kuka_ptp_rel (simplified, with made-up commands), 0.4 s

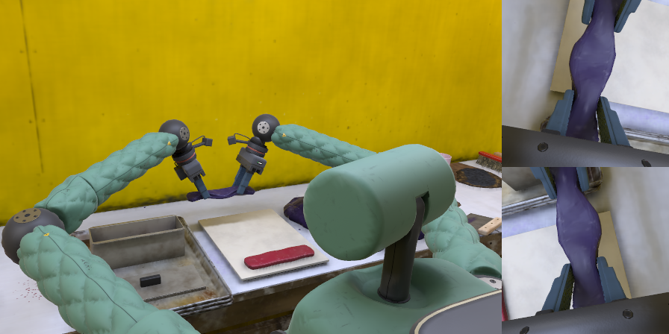R joints 93 37 -77 84 -73 85 -40, 894 -121 142, 1 42 -91, 100 -2 0, 32. L joints 95 27 -81 80 -73 81 -37, 896 -6 143, -1 -42 -91, -100 1 0, 32. Torso joints 487. Base. Camera -340 405 682, 86 -39 -33, -41 -91 3

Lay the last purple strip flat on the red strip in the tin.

R: PTP_REL {A1 0.52, A2 -4.61, A3 -0.37, A4 3.46, A5 -1.66, A6 -1.73, A7 7.81}
R: GRIP(31.4)
L: PTP_REL {A1 -0.33, A2 8.57, A3 1.03, A4 7.31, A5 0.43, A6 1.94, A7 -0.72}
L: GRIP(31.3)
SET_base({forward 0.0, left 0.0, turn_left -0.05})
